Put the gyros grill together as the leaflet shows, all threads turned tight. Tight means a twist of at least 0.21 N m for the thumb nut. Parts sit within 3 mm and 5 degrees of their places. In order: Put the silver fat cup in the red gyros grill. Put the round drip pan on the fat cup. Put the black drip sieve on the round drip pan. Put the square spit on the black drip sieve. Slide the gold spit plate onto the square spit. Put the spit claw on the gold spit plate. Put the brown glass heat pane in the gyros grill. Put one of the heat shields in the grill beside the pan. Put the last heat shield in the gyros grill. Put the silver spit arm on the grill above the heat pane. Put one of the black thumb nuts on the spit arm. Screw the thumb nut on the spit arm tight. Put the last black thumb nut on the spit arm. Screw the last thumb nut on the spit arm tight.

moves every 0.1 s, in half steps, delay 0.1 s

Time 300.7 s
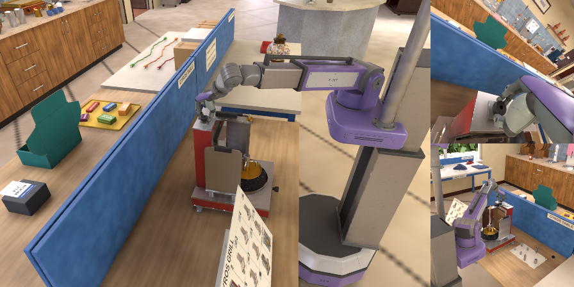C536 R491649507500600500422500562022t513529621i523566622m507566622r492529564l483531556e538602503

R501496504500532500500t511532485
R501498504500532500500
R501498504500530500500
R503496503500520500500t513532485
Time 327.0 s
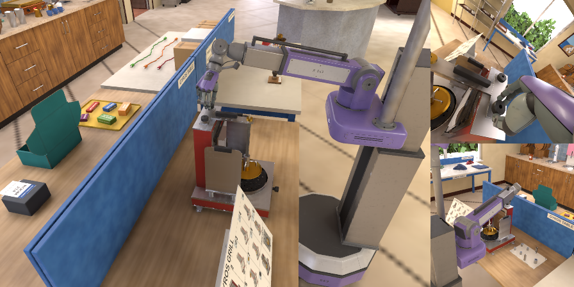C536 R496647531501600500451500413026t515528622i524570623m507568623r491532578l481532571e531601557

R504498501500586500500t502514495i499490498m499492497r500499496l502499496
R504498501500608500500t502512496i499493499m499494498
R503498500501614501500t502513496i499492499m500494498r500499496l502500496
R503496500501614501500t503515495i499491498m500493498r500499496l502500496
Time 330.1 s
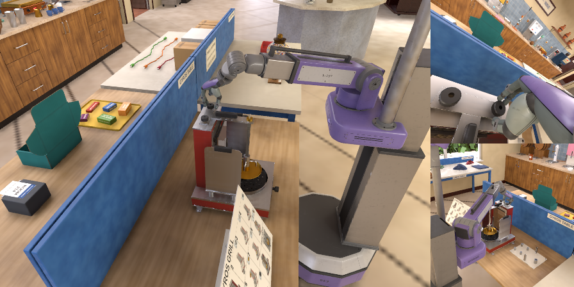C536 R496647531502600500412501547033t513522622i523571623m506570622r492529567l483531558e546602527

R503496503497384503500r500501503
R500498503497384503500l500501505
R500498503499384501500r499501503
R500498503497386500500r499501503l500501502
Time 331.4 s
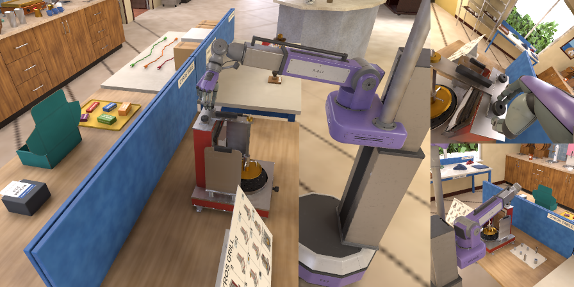C536 R496647531500600500455500411033t515523622i523571623m506572623r491531578l482532570e530601557

R501498501500504500500t500504500i500496500m500495500
R503498503500506500500t500503501i500501500m500499500
R503498503500508500500t500503501i500501500
R503498503500516500500t501502500i500497500m500497499
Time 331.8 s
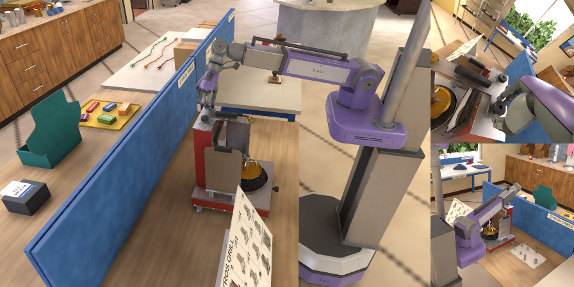C536 R496647531500600500453500412026t515527622i524569623m506568623r491531578l482532570e531601557

R501498501500550500500t501510497i499492499m500492498r500499497l501500498
R503498503500586500500t502517493i499488498m499488496r500499496l501499496
R504498501500608500500t502520492m499488495r500499496l502499496
R504498501501614501500t502521492i498487497m499487495r500499496l502499496
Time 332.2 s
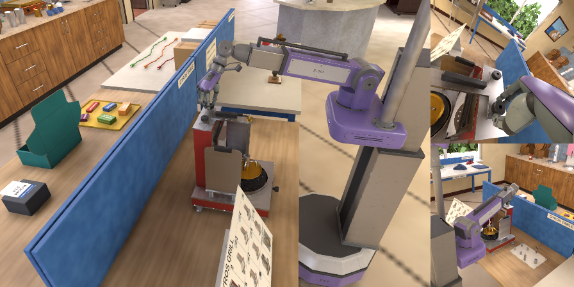C536 R496647531501600500428501430023t515529622i524567623m507566623r491531577l482532568e538602553

R503498500501614501500i498487497r500499496l502500496
R501498501501612501500t503520493m500488496r500499496l501499496
R501498501501614501500r500499496l501499496
R501498501501614501500r500499496l500499496
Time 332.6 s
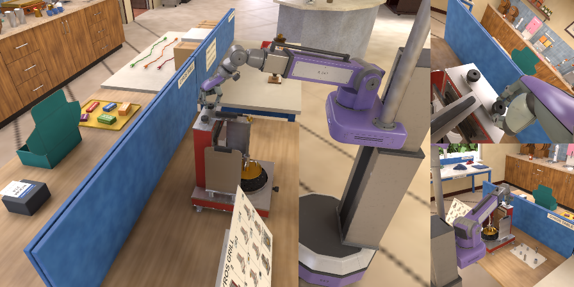C536 R496647531501600499400501500022t514529622i524566623m506565623r492530572l484531563e548602539

R501498501501616501500
R500498503501616501500i498489497r500499496
R500496503501614499500r500499496l500501498
R500496503501614499500
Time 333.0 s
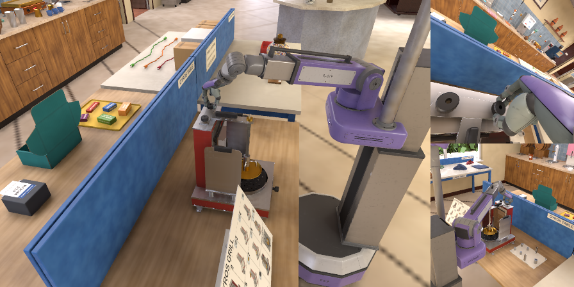C536 R496647531500600499429501571022t514528622i524566623m506565623r492529569l483530559e543602522

R500498503501614499500
R500496503501606499500t504522492m499490496r500500497
R500496503501572499500
R501496504501532499500
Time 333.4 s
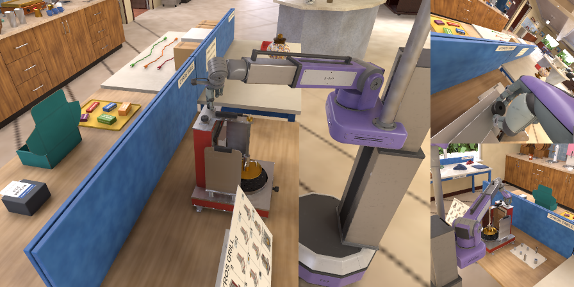C536 R496647530499600499497501600022t514528622i524565623m506564623r492528566l483531557e525601511

hold
R501496504
hold
Rt503511497i499495499m500495498
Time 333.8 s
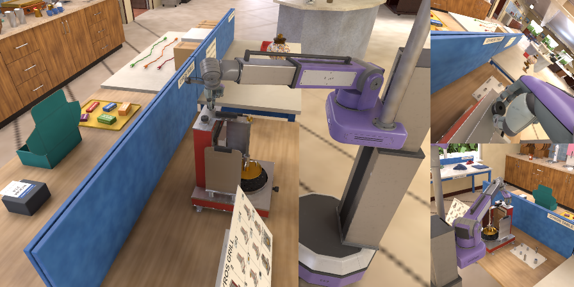C536 R496647530499600500511500599022t513528622i524565623m505564623r492528565l483531557e521601511

R501498504500498500500t501500500i500501500m501500500r500500501
R501498504500496500500t500499500m500501500r500500501
R501498501500494500500i500501500r500500499
R501498501500472500500t500501500i500501500m499501500r500500499
R501498501500432500500t500500499i500502500m500502500
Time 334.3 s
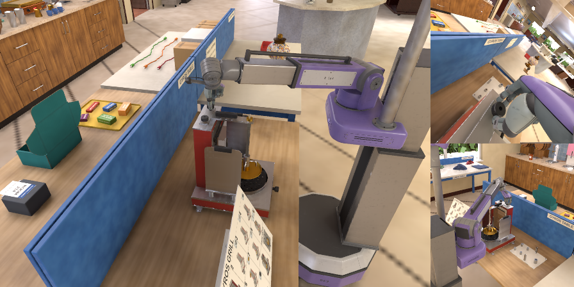C536 R496647531499600500508500600026t513525622i524566623m505566623r492528566l483531557e522601511

R503498503500400500500t500497500i500504500m500505500
R504498501500386500500t500497499i500503500m500504500
R504498501500384500500i500501500
R504498501499384501500t501499500i500501500m500502500r500500503l500500504
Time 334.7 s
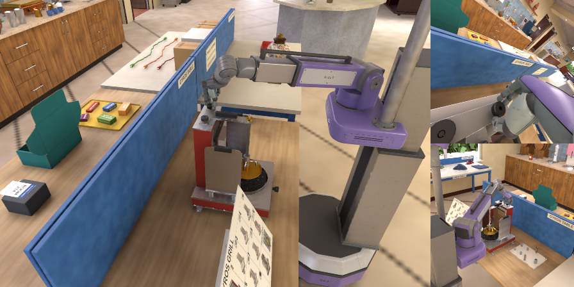C536 R496648531501600500445501583032t513522622i524570623m505570623r492528566l483531557e536602516

R503498503499384501500t501501500i500501500m501502500r500501506l500500508
R503496503499384501500i500502500l500500506
R501496501499386501500r499503506l500500506
R501496501497384503500t501501500r499502505l499502507
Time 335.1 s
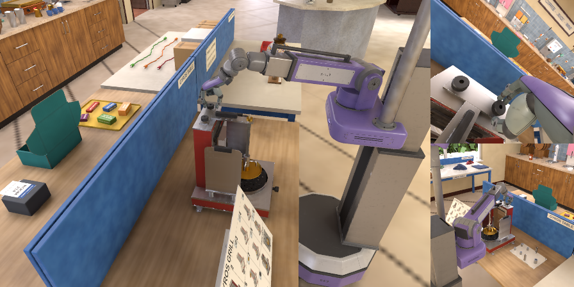C536 R496648531502600500402502520034t514523622i524571623m506572623r492529572l483531563e547602532

R500498503497384503500r499502505
R501498504497384503500l500502505
R501498504497384500500r500501502l500501502
R500496503497384500500
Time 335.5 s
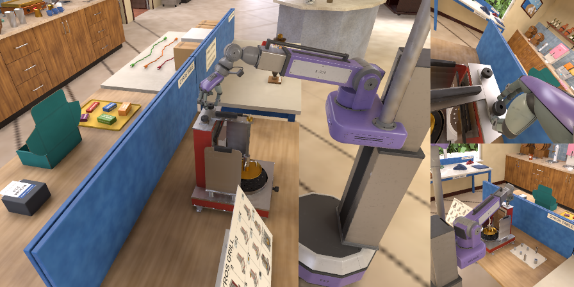C536 R496648531500600501417501444033t515523622i524571623m506572623r491531578l482532569e543602548

R500496503497408500500l500500501
R501496501497450500500
hold
hold
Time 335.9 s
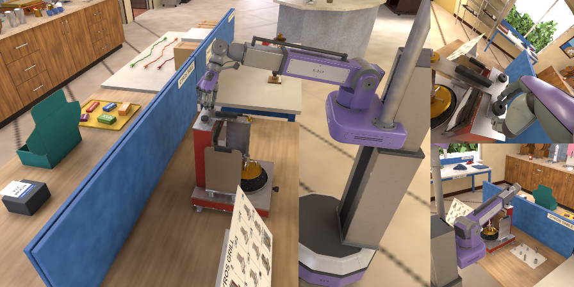C536 R496647531500600500455500411033t515523622i524571623m506572623r491532578l482532570e531601557

hold
Rt500501500m500498500
R501498501500502500500t500504500i500497500m500495500
R501498501500504500500m500495500
R503498503500504500500t500504500m500495500
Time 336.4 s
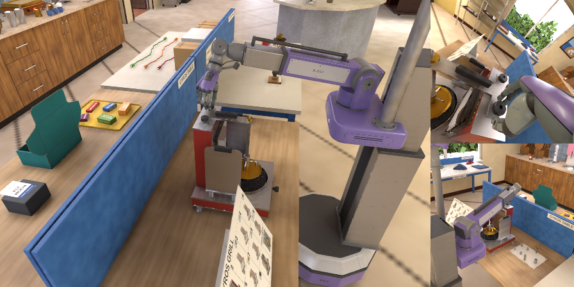C536 R496647531500600500454500411029t515525622i524570623m506569623r491532578l482532570e530602557

R503498503500508500500t500504500i500497500m500499499
R503498503500516500500
R503498503500550500500t500499500i500502500m500498499
R503498503500586500500t501507498i499498500m500493499r500499498l501500499
